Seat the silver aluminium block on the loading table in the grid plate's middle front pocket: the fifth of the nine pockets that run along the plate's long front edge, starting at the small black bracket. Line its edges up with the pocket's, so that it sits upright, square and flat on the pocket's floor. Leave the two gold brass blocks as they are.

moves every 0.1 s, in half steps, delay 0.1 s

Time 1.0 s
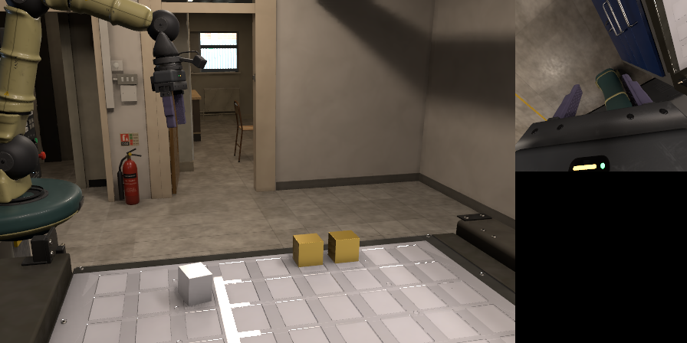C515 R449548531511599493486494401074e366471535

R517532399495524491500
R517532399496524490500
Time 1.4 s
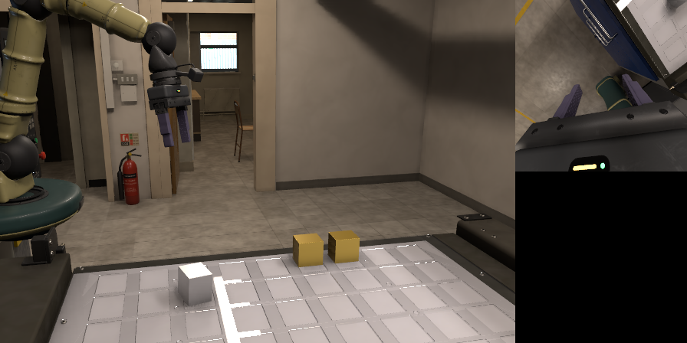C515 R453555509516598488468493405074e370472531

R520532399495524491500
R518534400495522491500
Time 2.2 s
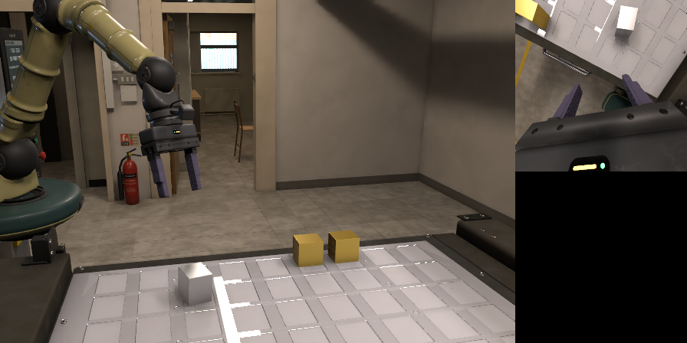C515 R462570465521594475436494423074e388480520

R518546406495522488500
R518546409493522490500
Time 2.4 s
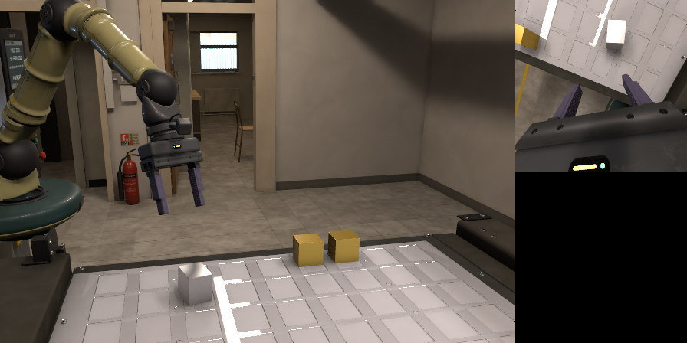C515 R464575455522593472429495429074e394484515

R519542419495524491500
R517538432495524491500
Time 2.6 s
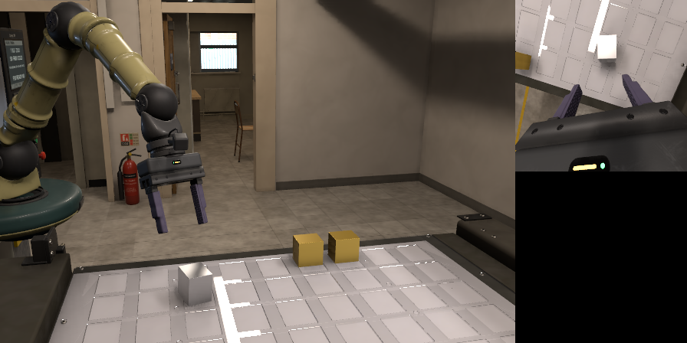C515 R465579447523592469425496434074e399489510

R513528448495524491500
R506516465495524491500
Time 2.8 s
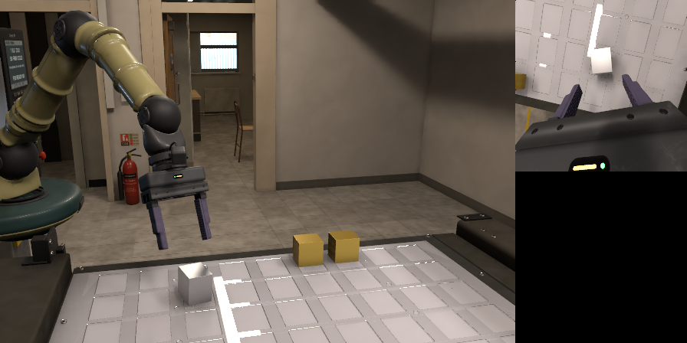C515 R467585438522591464418498443074e403493507

R502506482496516493500
R500502494
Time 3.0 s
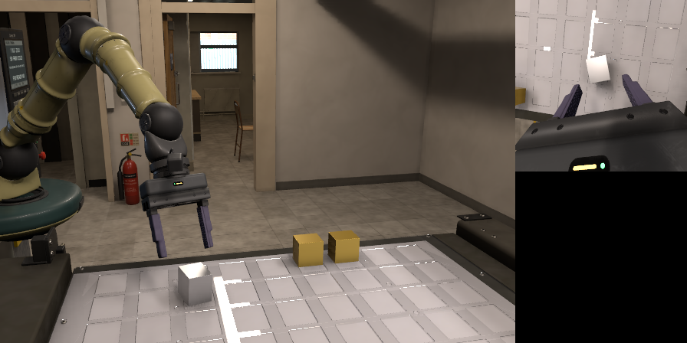C515 R468586435522590461413499450074e406496507

R500500500499502499500
R500500500
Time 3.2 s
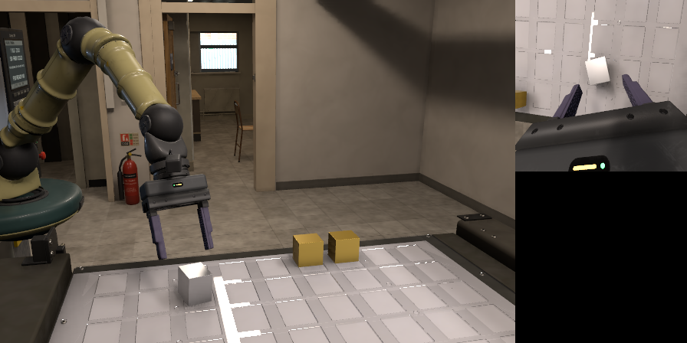C515 R468586434522589461413500451074e407496507

hold
R503502497503498500500
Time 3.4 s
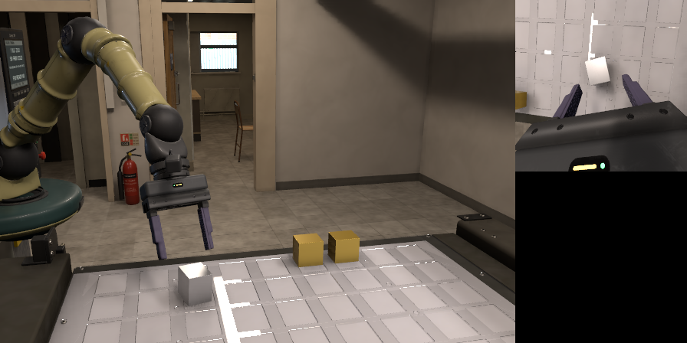C515 R468586434522589460412500452074e407496507

R508508491506496500500
R512524484
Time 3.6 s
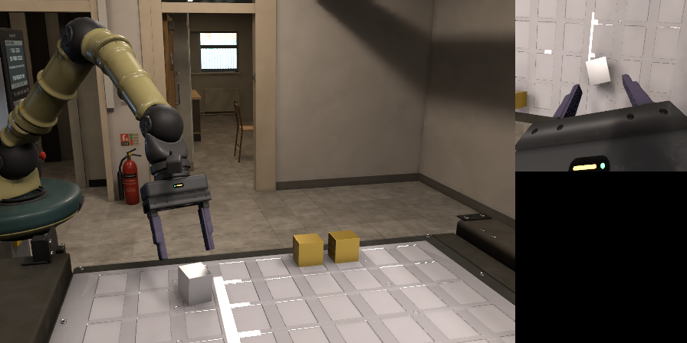C515 R469586434522590462413501451074e407497506

R514540480
R514546482
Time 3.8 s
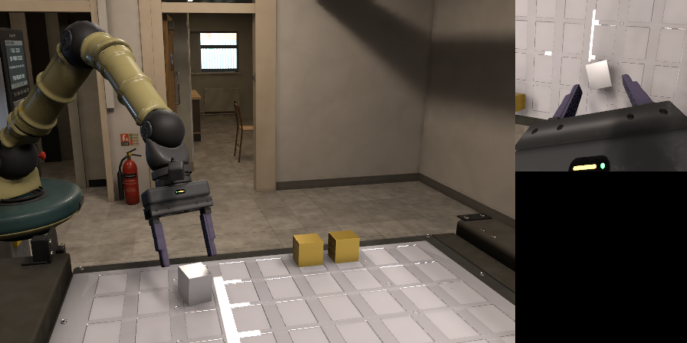C515 R470590432522590463413501450074e408499504

R511542482
R508534485
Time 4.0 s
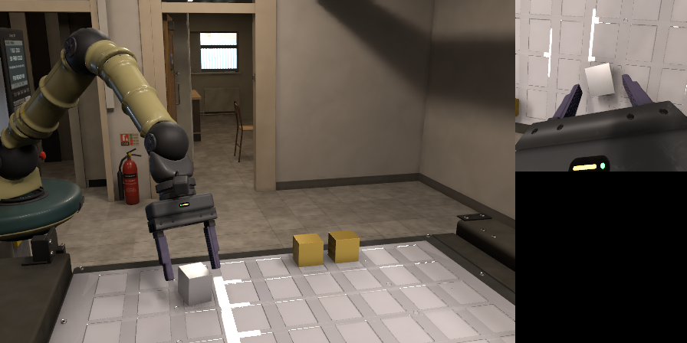C515 R472595430522590463413501450074e410502501

R505524490501500499460
R503514495501500499460
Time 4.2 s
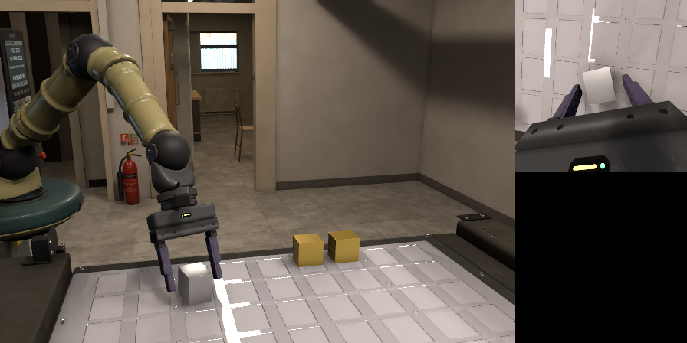C515 R472598428522590463413501450074e412505499

R501506499500500500460
R500502500500500500460
